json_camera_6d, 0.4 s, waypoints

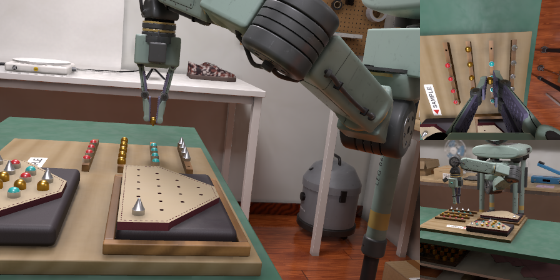R -110 -54 906, -9 97 22, 99 6 12, 11. Camera 258, 9 -97 -21
{"arm": {"position": [-0.110, -0.054, 0.906], "rotation": [-0.106, -0.230, 0.967, 0.990, 0.065, 0.124], "gripper": 0.011}}

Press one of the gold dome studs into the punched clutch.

{"arm": {"position": [-0.099, -0.020, 0.759], "rotation": [-0.107, -0.226, 0.968, 0.990, 0.062, 0.124], "gripper": 0.000}}
